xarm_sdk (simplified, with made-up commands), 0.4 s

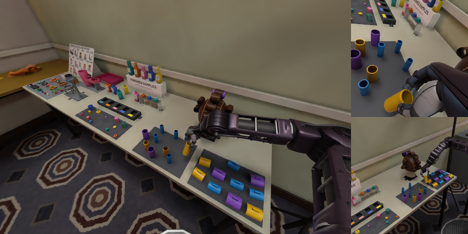R 463 -64 885, -21 23 -95, 97 19 -17, 20, tips 13 23 104, 20 55 105, 5 56 105, -8 35 48, -18 34 44. Base. Head 0 42. Camera 135 -3 1338, 74 0 -67, -1 -100 0
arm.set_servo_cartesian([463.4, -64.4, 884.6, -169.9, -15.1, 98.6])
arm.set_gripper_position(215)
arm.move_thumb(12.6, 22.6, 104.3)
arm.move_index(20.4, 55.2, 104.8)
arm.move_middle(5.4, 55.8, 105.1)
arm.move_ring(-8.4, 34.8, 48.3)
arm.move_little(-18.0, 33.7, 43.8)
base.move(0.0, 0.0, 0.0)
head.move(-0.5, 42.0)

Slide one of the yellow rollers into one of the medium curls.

arm.set_servo_cartesian([453.0, -81.2, 899.7, -159.4, -22.7, 82.4])
arm.set_gripper_position(58)
arm.move_thumb(14.4, 37.1, 99.6)
arm.move_index(19.2, 48.2, 102.7)
arm.move_middle(5.2, 48.1, 102.3)
arm.move_ring(-8.4, 35.0, 48.0)
arm.move_little(-18.0, 34.7, 42.8)
base.move(-0.1, 0.0, 0.0)
